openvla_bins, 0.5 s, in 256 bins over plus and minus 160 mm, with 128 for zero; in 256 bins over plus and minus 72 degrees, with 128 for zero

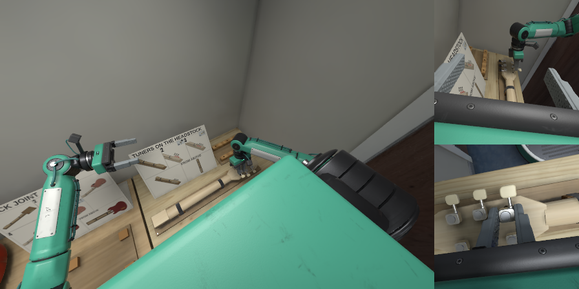R 138 152 830, 14 79 60, -85 41 -34, 21. L -318 23 555, 89 -24 38, 44 61 -66, 110. Base. Camera 1703, 0 -62 -78

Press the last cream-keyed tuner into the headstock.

128 133 135 128 128 128 0 128 128 128 128 128 128 255 128 128 128
